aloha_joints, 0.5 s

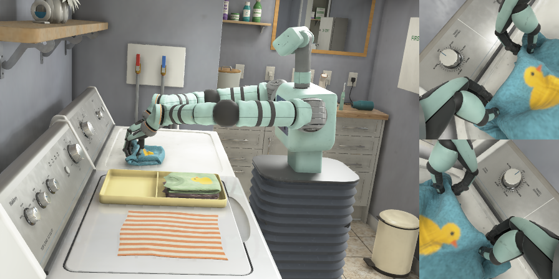R joints 80 30 -61 61 74 -69 55, 673 -70 10, 1 1 -100, 97 25 1, 4, tips 14 33 103, 18 50 105, 4 49 104. L joints 91 34 -86 63 85 -56 61, 666 65 9, 1 0 -100, -97 25 -1, 6, tips 14 -32 103, 18 -50 105, 3 -51 104. Torso joints 268. Base. Camera 573 1702 529, -11 -96 -26, -99 9 8
[1.591, 0.588, -1.503, 1.105, 1.481, -0.978, 1.057, 0.07, 0.014, -0.032, 0.103, 0.018, -0.050, 0.105, 0.003, -0.051, 0.104, 1.388, 0.520, -1.069, 1.062, 1.296, -1.212, 0.959, 0.05, 0.014, 0.033, 0.103, 0.018, 0.050, 0.105, 0.004, 0.049, 0.104, 0.268, 0.000, 0.000, 0.000]

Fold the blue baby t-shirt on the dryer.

[1.622, 0.618, -1.526, 1.153, 1.478, -0.971, 1.093, 0.00, 0.015, -0.043, 0.099, 0.017, -0.042, 0.102, 0.003, -0.048, 0.103, 1.389, 0.551, -1.065, 1.125, 1.284, -1.231, 1.000, 0.00, 0.014, 0.044, 0.099, 0.017, 0.041, 0.102, 0.004, 0.046, 0.103, 0.269, 0.000, 0.000, 0.000]
